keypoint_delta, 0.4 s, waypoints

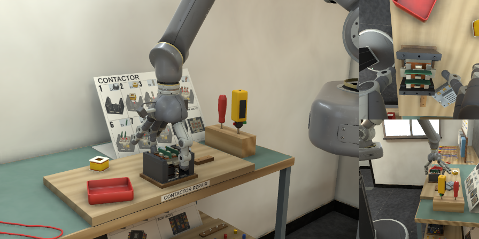R -29 376 1054, -1 100 2, -63 -2 78, 116, tips 0 -71 176, 30 124 157, 0 68 178, -30 123 159. Base. Camera 1321, 0 25 97, 100 -1 0

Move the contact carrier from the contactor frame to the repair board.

R500500500485499519515500481t500512500i500500501m500487500r500502498
